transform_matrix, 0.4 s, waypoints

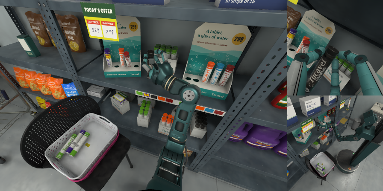R 649 51 601, 91 36 21, 35 -93 6, 26, tips 0 -36 157, 14 8 153, -9 5 152. Base. Head 9 43. Camera 112 13 851, 73 12 -68, 16 -99 0
matrix: -0.223 0.351 0.910 0.649 -0.019 -0.934 0.356 0.051 0.975 0.062 0.215 0.601; gripper: 0.026; thumb: 0.000 -0.036 0.157; index: 0.014 0.008 0.153; middle: -0.009 0.005 0.152
base: 0.000 0.000 0.000
head: 0.161 0.742

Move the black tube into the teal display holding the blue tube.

matrix: -0.223 0.246 0.943 0.616 0.022 -0.966 0.258 -0.048 0.975 0.078 0.210 0.600; gripper: 0.023; thumb: 0.000 -0.034 0.156; middle: -0.008 0.004 0.151
